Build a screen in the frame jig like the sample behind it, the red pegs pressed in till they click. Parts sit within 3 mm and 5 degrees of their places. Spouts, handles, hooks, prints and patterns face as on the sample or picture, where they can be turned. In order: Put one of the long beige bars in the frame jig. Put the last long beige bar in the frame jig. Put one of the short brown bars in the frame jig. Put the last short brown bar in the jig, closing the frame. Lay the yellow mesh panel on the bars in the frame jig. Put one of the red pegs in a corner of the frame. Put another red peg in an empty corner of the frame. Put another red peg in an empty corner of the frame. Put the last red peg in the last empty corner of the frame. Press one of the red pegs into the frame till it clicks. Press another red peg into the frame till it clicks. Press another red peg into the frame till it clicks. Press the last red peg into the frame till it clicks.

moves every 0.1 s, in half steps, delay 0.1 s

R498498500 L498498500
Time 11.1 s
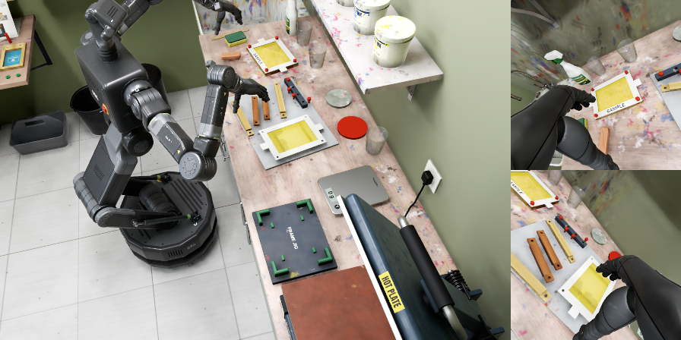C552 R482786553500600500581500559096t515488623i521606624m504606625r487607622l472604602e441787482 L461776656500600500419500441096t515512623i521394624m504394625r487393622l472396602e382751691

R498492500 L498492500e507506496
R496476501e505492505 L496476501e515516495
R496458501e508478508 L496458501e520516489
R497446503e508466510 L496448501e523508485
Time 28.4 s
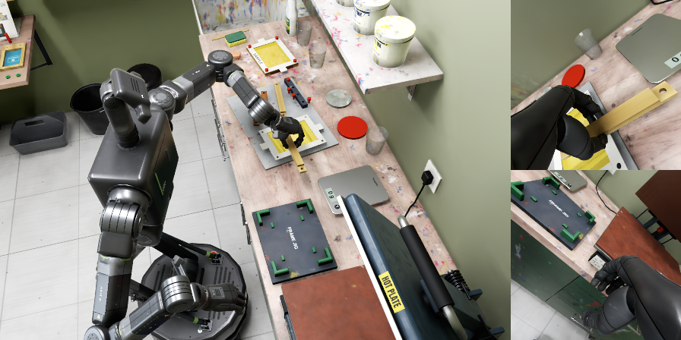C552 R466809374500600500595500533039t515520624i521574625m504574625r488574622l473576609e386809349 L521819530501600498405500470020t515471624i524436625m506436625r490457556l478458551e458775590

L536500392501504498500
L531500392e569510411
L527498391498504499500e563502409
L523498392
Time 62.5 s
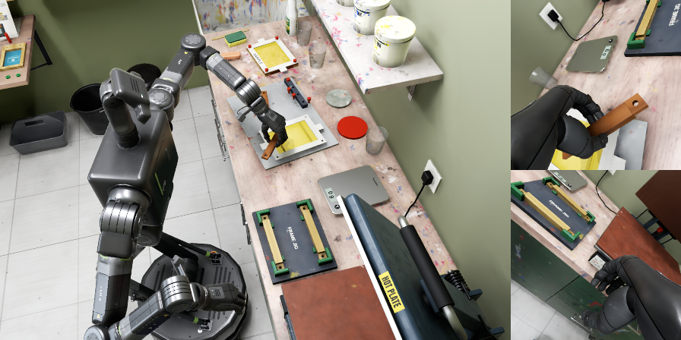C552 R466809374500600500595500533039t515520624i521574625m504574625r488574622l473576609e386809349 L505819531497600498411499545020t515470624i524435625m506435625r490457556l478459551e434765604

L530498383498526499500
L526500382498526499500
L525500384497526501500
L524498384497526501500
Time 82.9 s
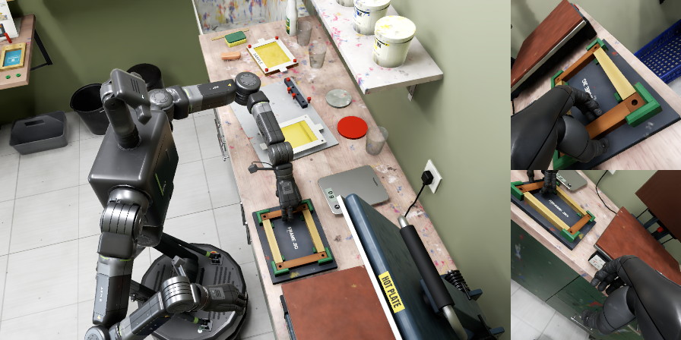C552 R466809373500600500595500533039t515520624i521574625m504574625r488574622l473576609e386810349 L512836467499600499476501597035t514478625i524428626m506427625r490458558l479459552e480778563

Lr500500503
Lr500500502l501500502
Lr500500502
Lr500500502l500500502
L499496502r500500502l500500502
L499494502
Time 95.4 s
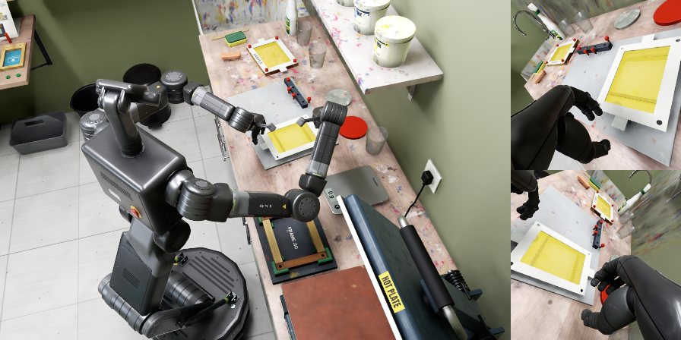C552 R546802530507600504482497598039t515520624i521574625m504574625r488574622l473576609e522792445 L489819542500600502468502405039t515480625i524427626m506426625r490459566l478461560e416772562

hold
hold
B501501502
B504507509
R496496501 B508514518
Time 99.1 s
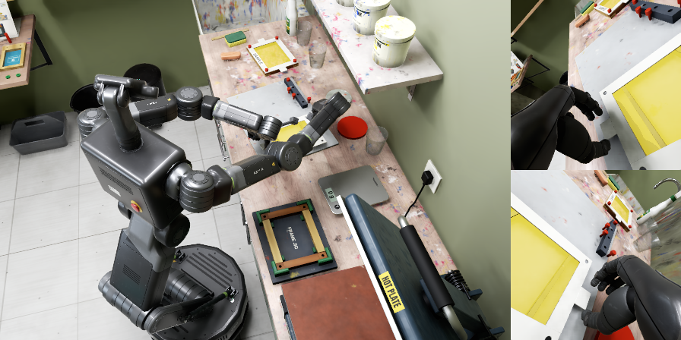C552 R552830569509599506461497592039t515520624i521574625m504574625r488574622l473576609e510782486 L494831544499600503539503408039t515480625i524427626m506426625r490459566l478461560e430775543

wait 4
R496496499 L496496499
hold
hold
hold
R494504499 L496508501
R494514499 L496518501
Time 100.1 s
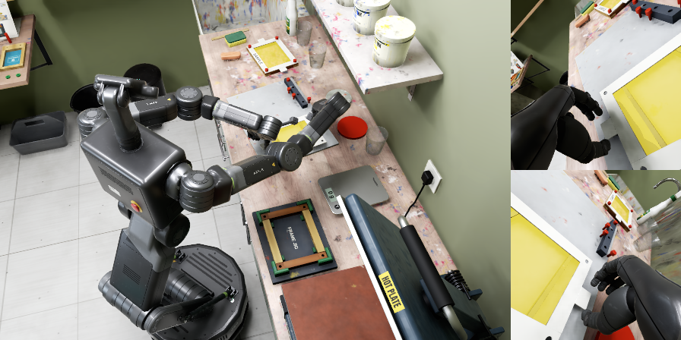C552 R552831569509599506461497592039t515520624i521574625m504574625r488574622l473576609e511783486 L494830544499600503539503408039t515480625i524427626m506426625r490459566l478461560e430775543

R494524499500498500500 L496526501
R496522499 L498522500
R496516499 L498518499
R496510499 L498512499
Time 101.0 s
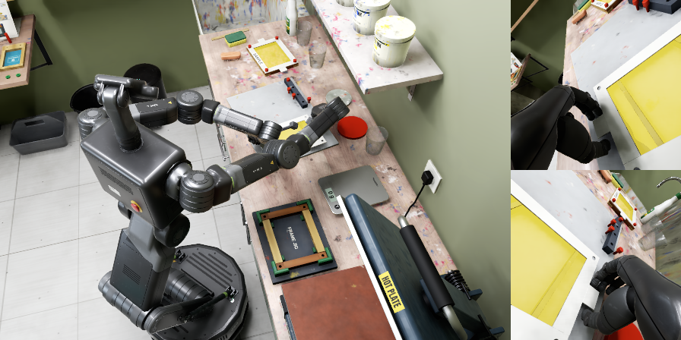C552 R552836569508599507460497592039t515520624i521574625m504574625r488574622l473576609e509782488 L494837544499600502539503408039t515480625i524427626m506426625r490459566l478461560e430778542

Rt500504500i500496500m500495500r500495500l500495500 Lt500494500i500506500m500505500
Rt500504500i500496500m500495500r500495500l500495500 Lt500499500i500501500m500505500
Ri500496500m500495500r500495500l500495500 Lm500505500
Rt500499500i500496500m500501500r500495500l500495500 Lt500495499i499504499m500501499
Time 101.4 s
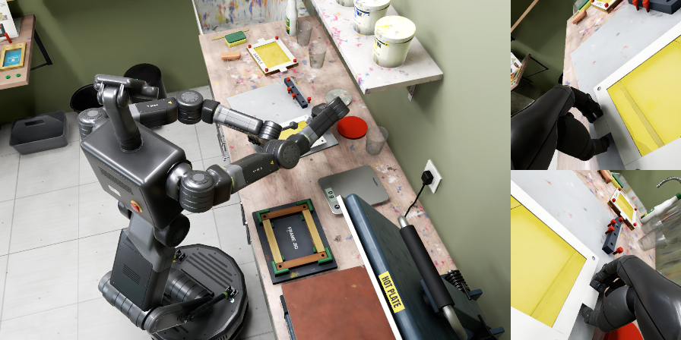C552 R552836569508599506460497592030t515523624i521569625m504568625r488568622l472570609e509782488 L494837544499600503539503408030t515476625i524431626m506431626r490459566l478461560e430778542

Rt500504499i500499500m500499499 Lt500489498i499506499m500502499r500500498l501500498
Rt500509498i500498499m500498499 Lt501485497i499507499m500504498r500500497
Rt501514497i500496499m500496499 Lt501486496i499507498m500505498r500500497l501500497
Rt501512498 Lr500500497
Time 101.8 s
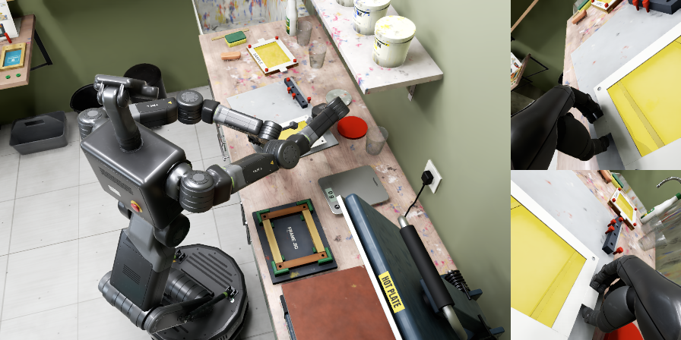C552 R552836569508599506460497592029t515523624i521568626m504568625r488563622l472565609e509782488 L494837544499600503539503408028t515475625i524432626m506432626r490459565l479461559e430778542

Ri500494499m500495499l500499500 Lt501487497r500500497l500500498
Lr500500497l500500498
R495494497 L496496499
R495492497 L496492499r500500497l500499498
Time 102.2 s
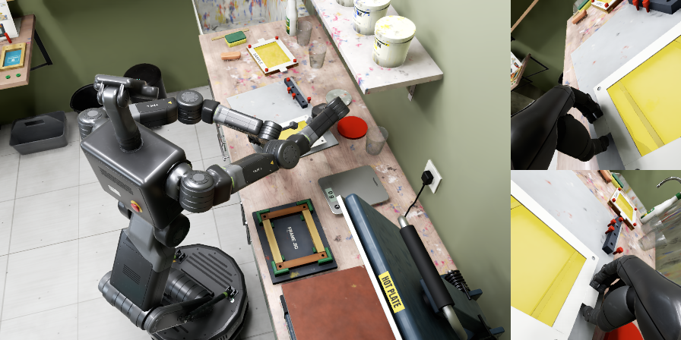C552 R552836569508599507460497592027t515525624i521568626m504568626r488563622l472564609e509782488 L494837544499600503539503408027t515475625i524432625m506432625r490460561l479460555e430778542

R495486497 L498486499
R496482499 L498482500r500499497l500499498
R496478499 L498480499
R496478499 L496480499
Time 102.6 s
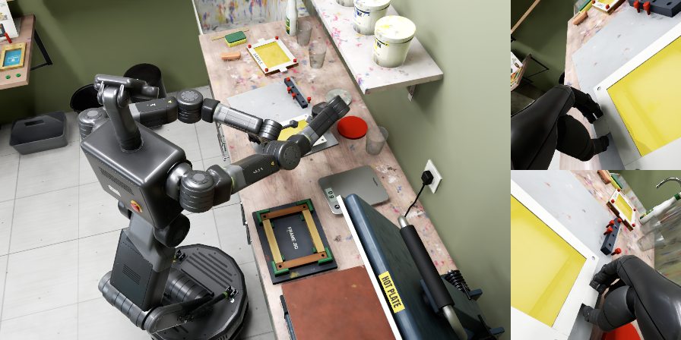C552 R552834569508599506460497592028t515525624i521568626m504568626r488563622l472564609e509783487 L494834544499600503539503408027t515475625i524432625m506432625r490459558l479459553e430778542

R495480497 L496482499r499499499l500499498
R495482497 L496484501
R495488497 L496488501
R496492499 Lr500499499
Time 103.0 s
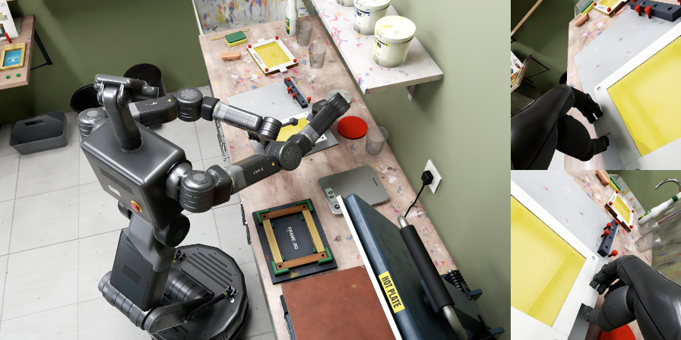C552 R552831569509599506460497592027t516525624i521568626m504568626r488563622l472564609e510782487 L494831544499600502539503408027t515475625i524432625m506432625r490458556l478458551e430776543

hold
hold
hold
R495492497 L498494499
R495488497 L498490499
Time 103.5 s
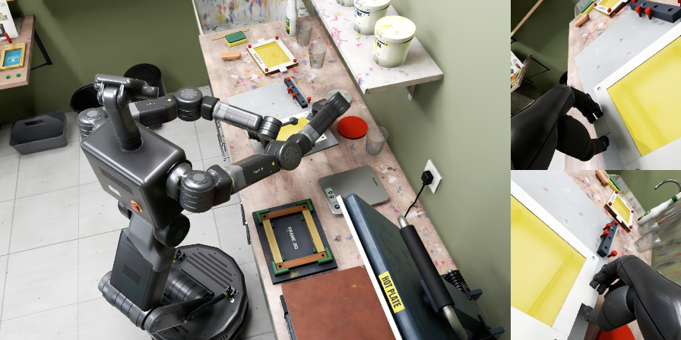C552 R552831569508599506460497592027t516525624i521568626m504568626r488563622l472564609e510782487 L494831544499600502539503408027t515475625i524432625m506432625r490457556l478458550e430776543

R495484497 L498484499
R496480499 L496480499
R493474497500502500500 L494474501
R491472496500504500500 L491472504500502498500
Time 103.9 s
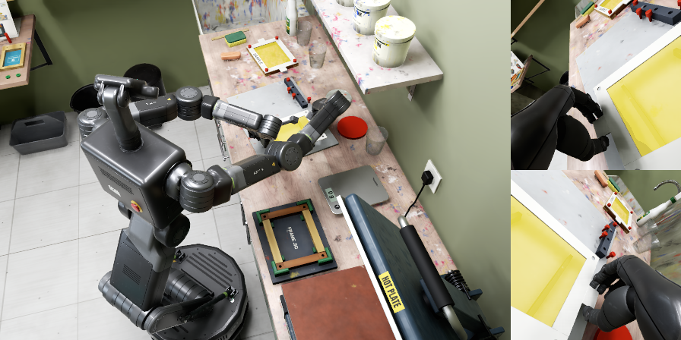C552 R552829569508599506460497592028t516525624i521568626m504568626r488563622l472564609e511782486 L494829544499600503539503408027t515475625i524432625m506432625r490457556l478458550e430775543

R486472491500508500500 L479472509500508500500e484478530
R479472488500514500500 L467474518500514500500e472472549
R467476481500522500500 L451478528500522500500e460466567
R456482477500528500500 L440482534500528500500e446474576
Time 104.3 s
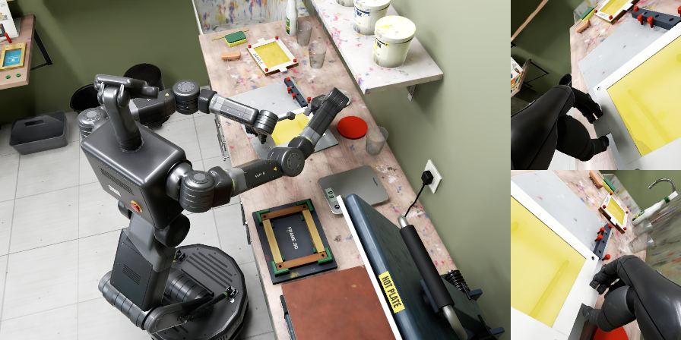C552 R550824568509599506465497594027t515525624i521568626m504568626r488563622l472564609e513786481 L491824546499600503534503406027t515475625i524432625m506432625r490457556l478458550e427771549

R449488473500532500500 L433486540500532500500e436476578
R445492474500532500500 L434492542500532500500e431472573
R444494472500532500500 L436494543498532500500e431462565
R442496472500532500500e502532454 L438498543499532502500e428468560
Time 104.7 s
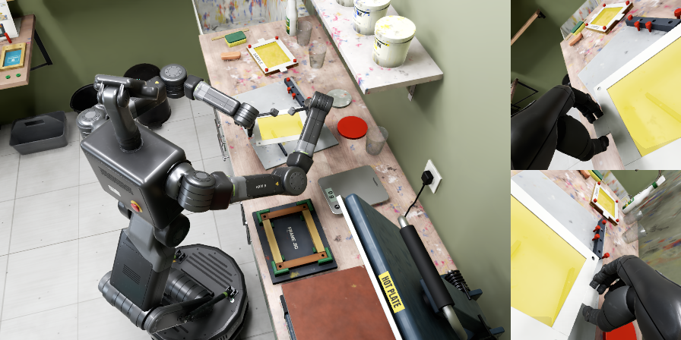C552 R541822563510599504485497599028t515525624i521568626m504568626r488563622l472564609e514797470 L479822554500600503514503401027t515475625i524432625m506432625r490457556l478458550e414765565

R442496472500532500500 L442498542500532500500e424478554
R440496473500534500500 L442498542500532500500e423486549
R438496473500534502500 L446498541500532500500e416486546
R438496473500532502500 L448496541500532500500
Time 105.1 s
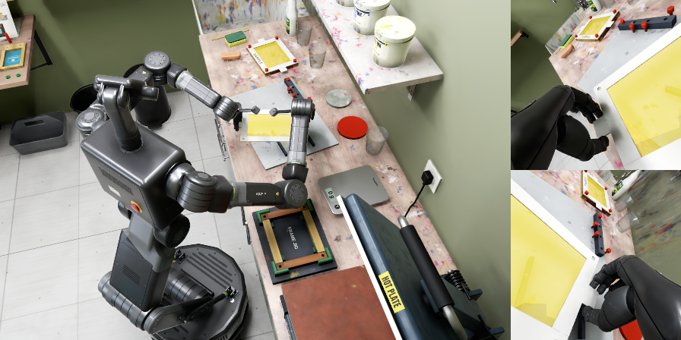C552 R530821557511599502507497600027t515525624i521568626m504568626r488563622l472564609e514804462 L468822562500600503492503400027t515475625i524432625m506432625r490457556l478458550e399760576

R446498478500526500500 L457498535500526500500
R455500484498520500500 L467500526500520500500
R473498490498512500500 L481498515500512500500
R485498495500506500500 L489498507500508500500
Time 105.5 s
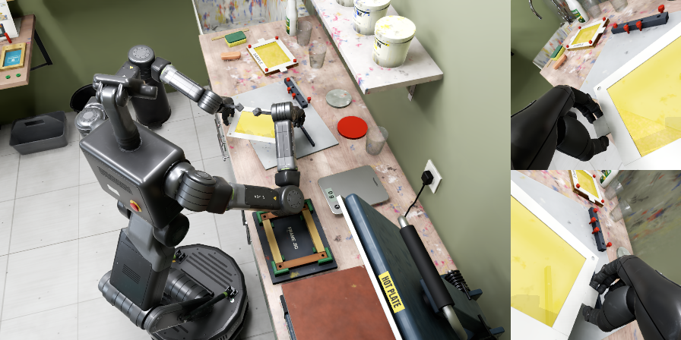C552 R520821553511599500526497597027t515525624i521568626m504568626r488563622l472564609e512807459 L459822569501600503474503403027t515475625i524432625m506432625r490457556l478458550e385759582

R495498497500502500500
L498496500
hold
R498496499
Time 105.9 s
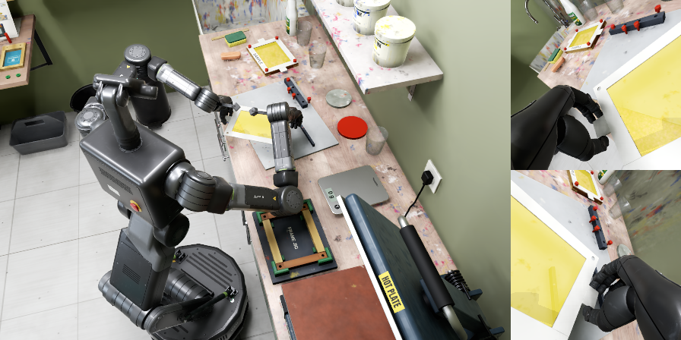C552 R518822552511599500529497596027t515525624i521568626m504568626r488563622l472564609e511808459 L458822570501600502471503404027t515475625i524432625m506432625r490457556l478458550e383758583

hold
B500500498
B500500492
B500500482
B500501471
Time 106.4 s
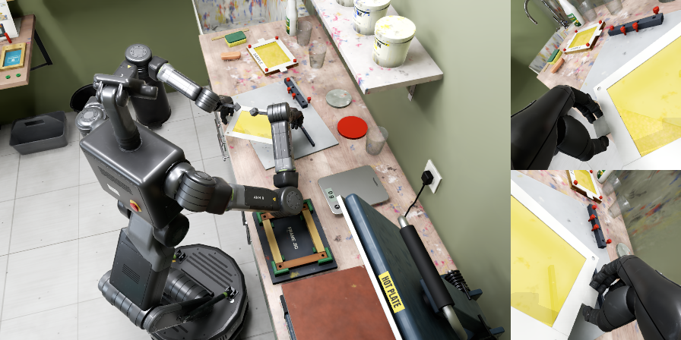C552 R519821551511599499530497595027t515525624i521568626m504568626r488563622l472564609e511808458 L459821569501600502469503405027t515475625i524432625m506432625r490457556l478458550e383758583

B500501462
B500501453
B501501444
B501501437
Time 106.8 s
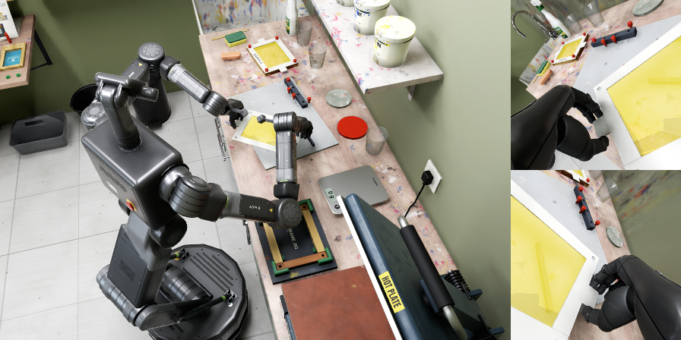C552 R528821537511599498541497591027t515525624i521568626m504568626r488563622l472564609e509808447 L470821562501600502459503409027t515475625i524432625m506432625r490457556l478458550e395758585

B501501431
B500501426
B500502421
B500502417
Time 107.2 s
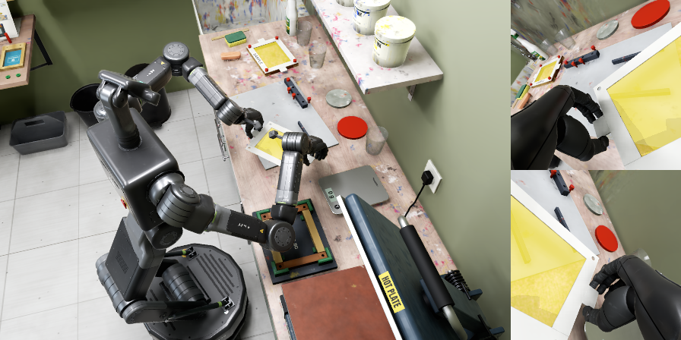C552 R539821510510599496558497581027t515525624i521568626m504568626r488563622l472564609e503808427 L488822547501600502441502419027t515475625i524432625m506432625r490457556l478458550e417758584

B501502416
B501501415
B501501415
B500501417
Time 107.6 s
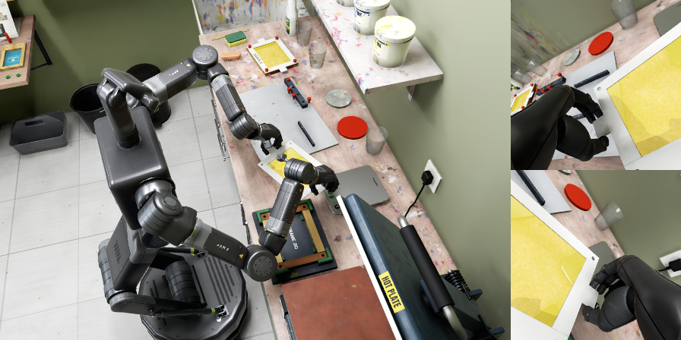C552 R544821476509599494576497565027t515525624i521568626m504568626r488563622l472564609e489808405 L504821524502600502423503436027t515475625i524432625m506432625r490457556l478458550e444758578

B500502419
Rt500510498i499494498m501495498 B500502423
B501502429
B501501435
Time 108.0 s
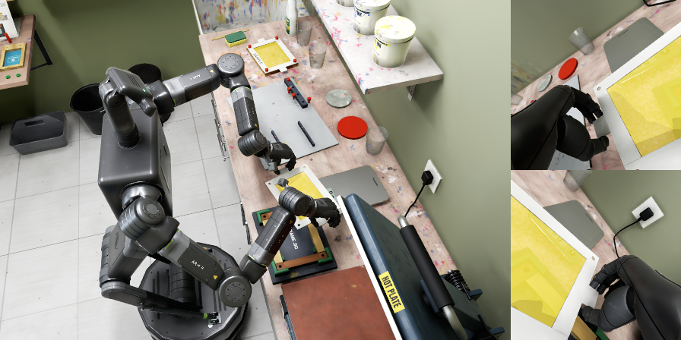C552 R542821448507599492588497548027t515525624i521568625m504568626r488563622l472564609e471808387 L512821503502600501412503453027t515475625i524432625m506432625r490457556l478458550e468758565

B500501441
B500501449
B500501459
B500500467
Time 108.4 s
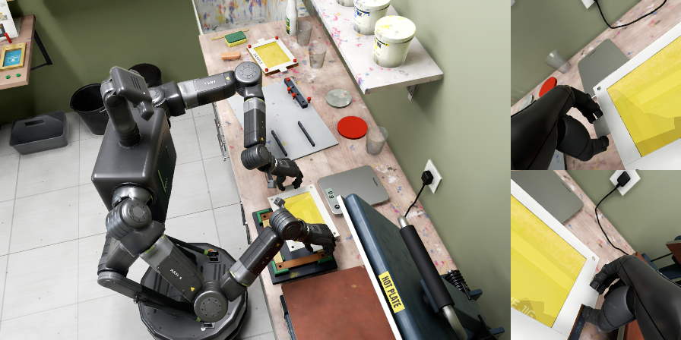C552 R536821422506599491595497531028t515525624i521567625m504567625r488563622l472564609e456808376 L516822482502600501405503470027t515475625i524432625m506432625r490457556l478458550e483758553

B500500478
B500500488
hold
hold
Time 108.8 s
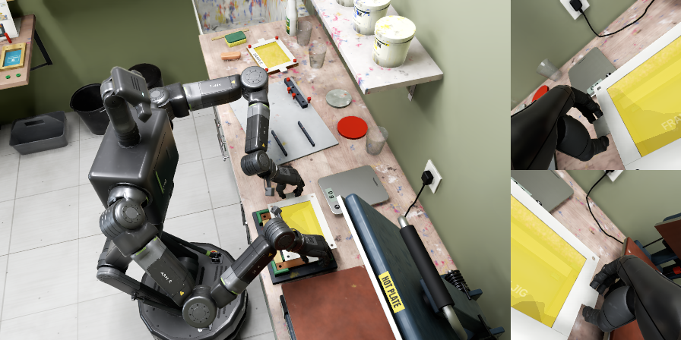C552 R532821415505599491597497525028t515525624i521567625m504567625r488563622l472564609e449808372 L517821475503600501403503476027t515475625i524432625m506432625r490457556l478458550e489758547

hold
L497498501
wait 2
R494502500 L494502500
R490508499 L490506499
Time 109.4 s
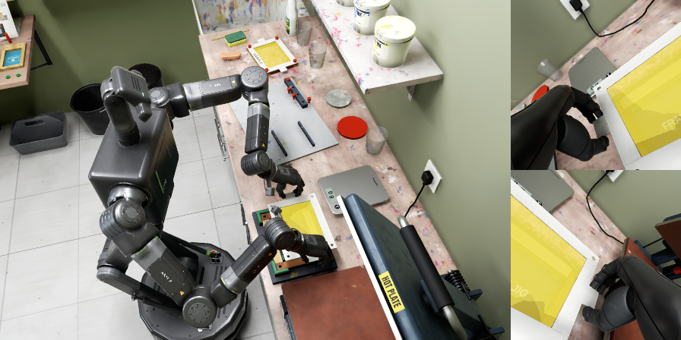C552 R532821415505599490597497525028t515525624i521567625m504567625r488563622l472564609e449808373 L517822475503600501403503476027t515475625i524432625m506432625r490457556l478458550e489758547

R484516497503500499500 L484514497503500499500
R478522497 L478518497
R476528496503500499500 L474522496503500499500t502487497
R476526496503500499500 L477520494503500499500
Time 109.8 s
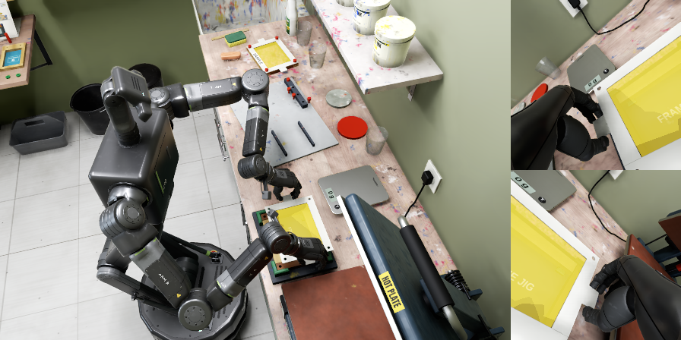C552 R530825414506599492597497525028t515525624i521567625m504567625r488563622l472564609e445810371 L514824475503600502403503476027t515475625i524432625m506432625r490457556l478458550e489760545

R482520496503500499500 L482516496
R485514499503500499500 L486512498503500499500
hold
R496500501
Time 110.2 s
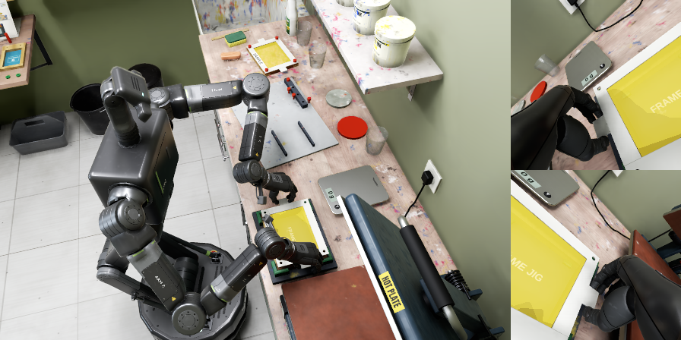C552 R526830413507600493597495525028t515525624i521567625m504567625r488563622l472564609e441813369 L510828474504600504403505476027t515475625i524432625m506432625r490457556l478458550e490763543

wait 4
R498498499
L498498499
hold
R499498502
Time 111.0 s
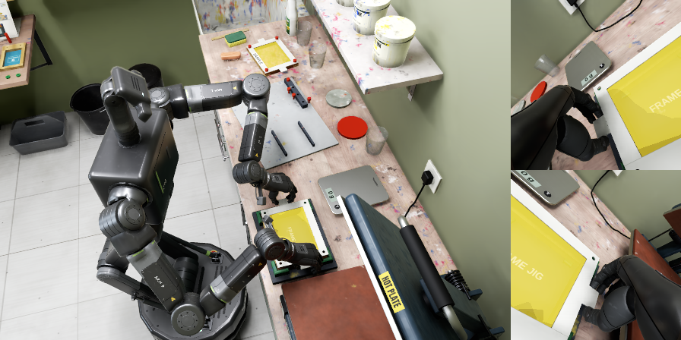C552 R526830413507600493597495525028t515525624i521567625m504567625r488563622l472564609e440813369 L510828474504600504403505476027t515475625i524432625m506432625r490457556l478458550e490763543

hold
hold
R499504504 L499504504
R498510506 L498512506
R498514506 L498516506
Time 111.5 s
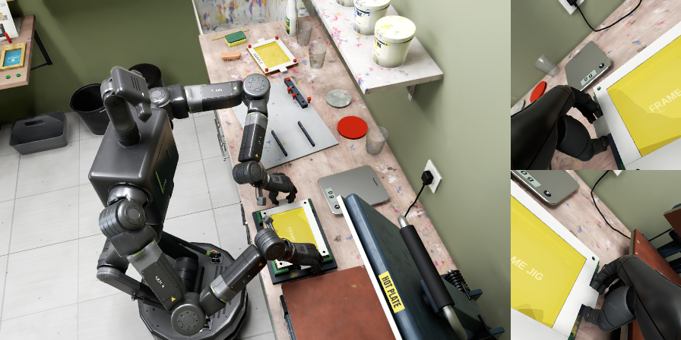C552 R526831413507600493597495525028t515525624i521567625m504567625r488563622l472564609e440813369 L510829474504600504403505476027t515475625i524432625m506432625r490457556l478458550e490763543

R497512503 L499514504
R496508499 L496508499
R495504496 L495504496
R497500497497500501500 L495504496497500501500
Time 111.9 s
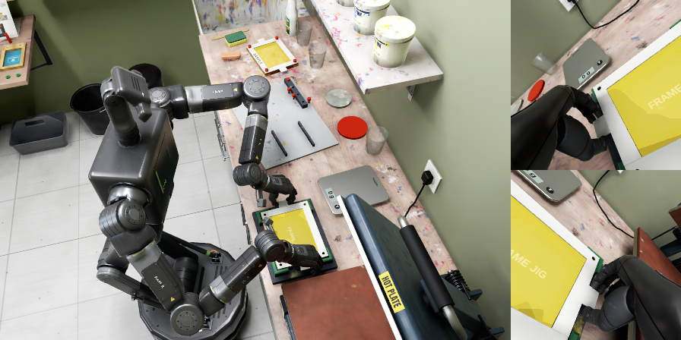C552 R526833413507600493597495525028t515525624i521567625m504567625r488563622l472564609e439814369 L510832474504600504403505476027t515475625i524432625m506432625r490457556l478458550e490765543

R498502499495500503500 L498508499
R499502504495500503500 L501510504495500503500
R501502504495500503500 L501510504495500503500e498502506
R499500504t501511497i500495499m500495498 L499506504
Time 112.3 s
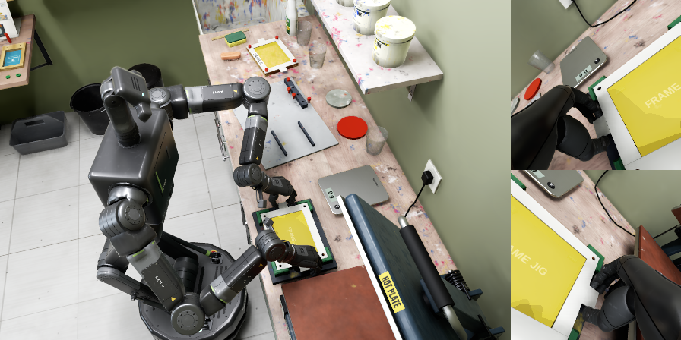C552 R526834413505599491597497525028t515525624i521567625m505567625r488563622l472564609e439814369 L510834474503600502403503476027t515475625i524432625m506432625r490457556l478458550e489766543

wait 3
Rt501508499i500496500m500496499 Lt501490498i500505499m500504499
Rt500503500i500499500m500499500 Lt500497500i500502500m500501500
Rt500499500i500501500m500501500r500501500l500501500 Lt500501500i500499500m500499500
Rt500499500m500501500r500502500l500502500 Lt500501500i500499500m500499500
Rt500498500i500502500m500502500r500503500l500503500 Lt500502500i500498500m500498500
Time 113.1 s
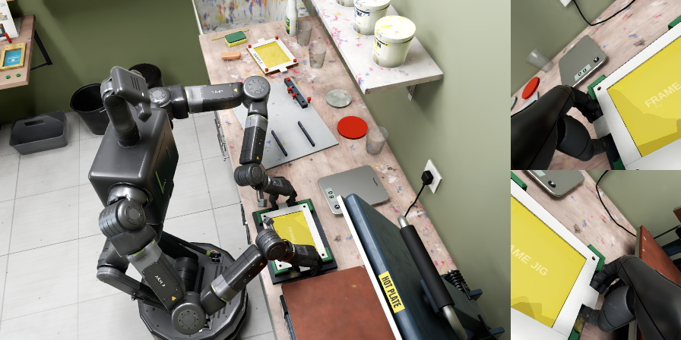C552 R526834413505599490597498525030t515523624i521569625m504569625r488563622l472565609e440814370 L510834474502600501403502475030t515476625i524431626m506431625r490457556l478458550e489766544

Rt500498500i500503500m500503500r500503500l500503500 Lt500502500i500497500m500497500
Rt500496500i500504500m500504500r500504500l500504500 Lt500505500i500495500m500495500r500501501l500501501
Rt500497500r500506500l500506500 Lt500503500i500497500m500497500r500503503l501503503
Rm500502500r500508500l500508500 Lr500502506l500501504
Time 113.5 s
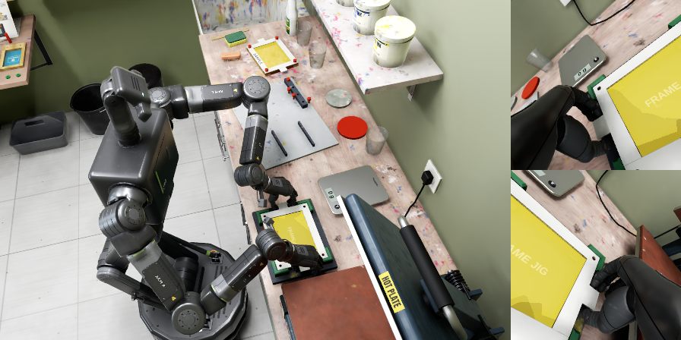C552 R526834413505599490597498525037t515520624i521572625m504572626r488568622l472569609e440814370 L510835474502600501403502475038t515480625i524427626m506427625r490458556l478459551e489766544

Ri500501500 Ll500501503
Rr500503500 Lr500500503l501500505
Lr500500502l501501504
Lr500500502l501500504
